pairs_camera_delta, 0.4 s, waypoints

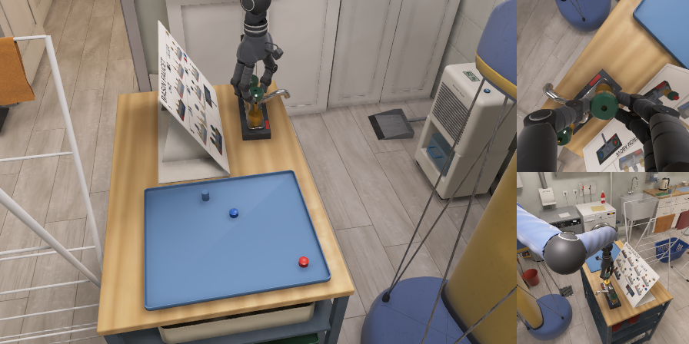R -7 -229 1249, 0 73 69, -69 50 -53, 38, tips 0 -31 176, 15 30 178, -15 29 178. Camera 837, 0 -73 -69

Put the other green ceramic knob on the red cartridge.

position x=+1 y=+10 z=+9 grip=-15 thumb thumb_x=+0 thumb_y=+13 thumb_z=-3 index index_x=+0 index_y=-11 index_z=-3 middle middle_x=+0 middle_y=-10 middle_z=-2
